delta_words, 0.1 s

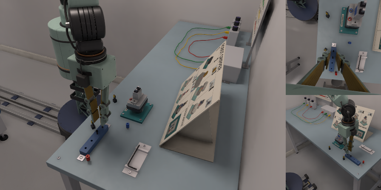R -144 543 567, 0 100 0, 90 0 -44, 26. Camera 629, 1 61 79, 100 -2 0

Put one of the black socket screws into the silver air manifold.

R down 16 away 2 tipaway 0
